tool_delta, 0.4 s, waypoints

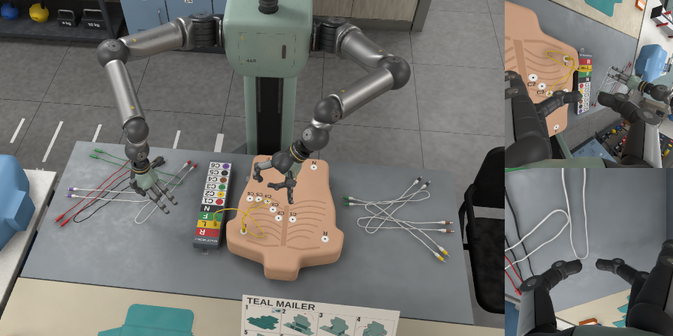R -394 1475 963, -2 99 -12, 86 -5 -51, 18, tips 0 -19 129, 23 102 129, 0 17 131, -23 103 129. L 11 1258 865, -62 78 -14, -79 -61 11, 22, tips 0 22 129, 23 -99 132, 0 -18 130, -23 -100 131. Base. Camera 1571, -2 81 59, 100 2 0

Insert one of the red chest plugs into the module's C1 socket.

R516498591500500500499t500500500i500500500m500500500r500500500 L500500500500500500501t500500500i500497497m500499500r500498498 B500500500
